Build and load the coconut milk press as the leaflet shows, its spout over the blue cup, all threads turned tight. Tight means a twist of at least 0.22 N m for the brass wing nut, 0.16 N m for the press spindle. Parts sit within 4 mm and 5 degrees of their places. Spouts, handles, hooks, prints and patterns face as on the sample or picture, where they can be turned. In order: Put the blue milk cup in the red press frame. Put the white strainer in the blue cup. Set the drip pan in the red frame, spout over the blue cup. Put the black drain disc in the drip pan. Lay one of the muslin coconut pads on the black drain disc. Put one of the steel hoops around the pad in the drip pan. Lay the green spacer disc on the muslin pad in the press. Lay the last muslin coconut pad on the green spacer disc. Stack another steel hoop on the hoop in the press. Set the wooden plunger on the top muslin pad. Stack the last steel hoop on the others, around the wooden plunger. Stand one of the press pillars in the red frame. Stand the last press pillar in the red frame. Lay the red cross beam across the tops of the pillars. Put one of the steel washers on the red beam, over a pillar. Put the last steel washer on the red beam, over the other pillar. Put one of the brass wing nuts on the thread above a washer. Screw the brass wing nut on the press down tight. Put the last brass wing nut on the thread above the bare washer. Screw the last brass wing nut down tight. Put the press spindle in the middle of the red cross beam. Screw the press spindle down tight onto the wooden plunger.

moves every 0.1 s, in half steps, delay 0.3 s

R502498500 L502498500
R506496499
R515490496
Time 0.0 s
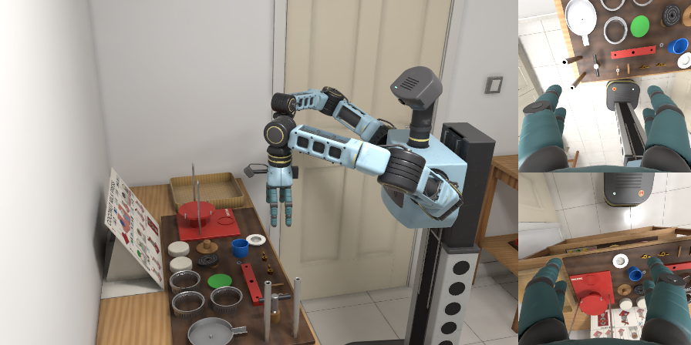C524 R526673652500600500508500400112t519434631i519566631m481566631r481434631e574631710 L517658536500600500492500600112t519566631i519434631m481434631r481566631e587618509

R528480490 L504500501
R542470486
R557460480
R570450475
R581442471
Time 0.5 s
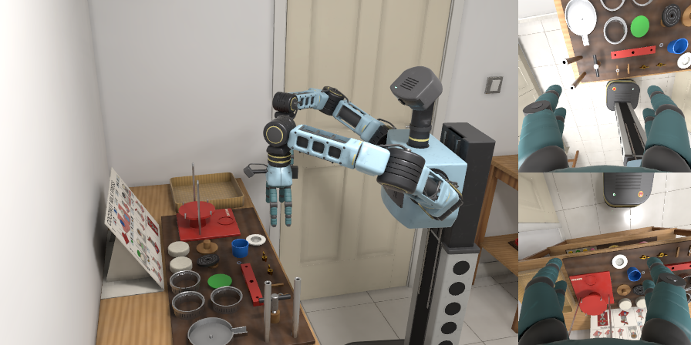C524 R528670651500600500508500400112t519434631i519566631m481566631r481434631e575630710 L517658536500600500492500600112t519566631i519434631m481434631r481566631e587618509

R587438468e523458493
R591436468e536440489
R591434466e542434486
R591436468e545436484
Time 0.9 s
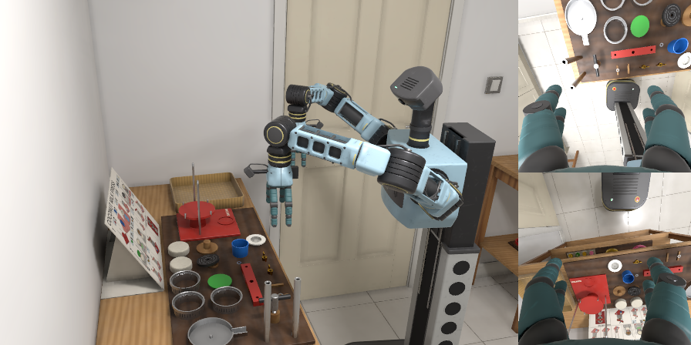C524 R541661646499600500508500400112t519434631i519566631m481566631r481434631e578625710 L517658536500600500492500600112t519566631i519434631m481434631r481566631e587618509

R587438470e539446483
R577444472
R568452475
R553462481
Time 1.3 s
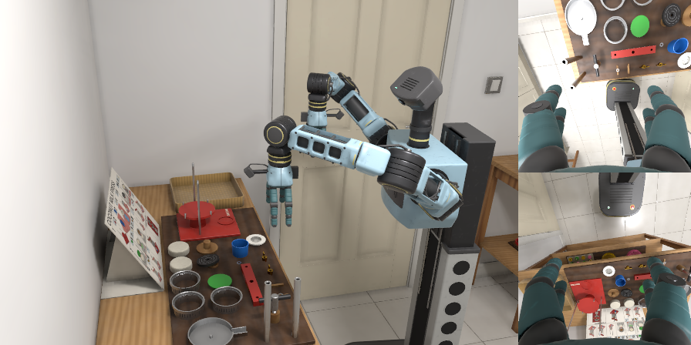C524 R557650640499600500508500400112t519434631i519566631m481566631r481434631e586614708 L517658536500600500492500600112t519566631i519434631m481434631r481566631e587618509

R538474487
R523484491
hold
hold
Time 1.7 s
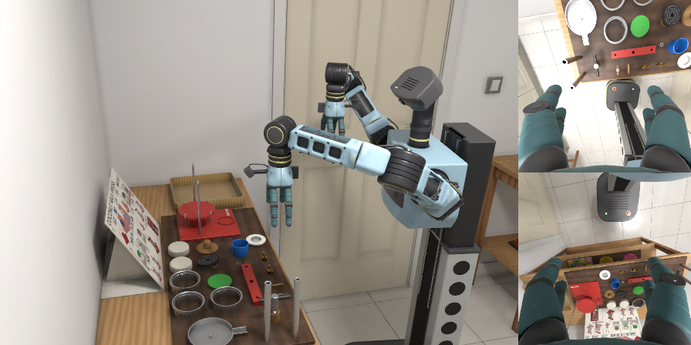C524 R568641636500600500508500400112t519434631i519566631m481566631r481434631e589609705 L517658536500600500492500600112t519566631i519434631m481434631r481566631e587618509

hold
hold
hold
R504498503
R506498503
